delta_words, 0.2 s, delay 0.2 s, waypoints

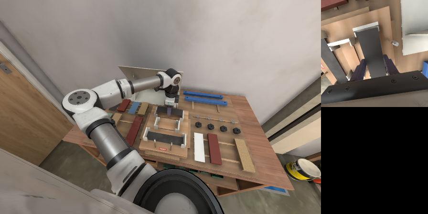R 56 487 445, 0 100 -1, 20 1 98, 49. Base. Camera 590, 0 72 69, 100 0 0

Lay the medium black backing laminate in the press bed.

R down 19 near 3 tipaway 0 close 3 B499500500
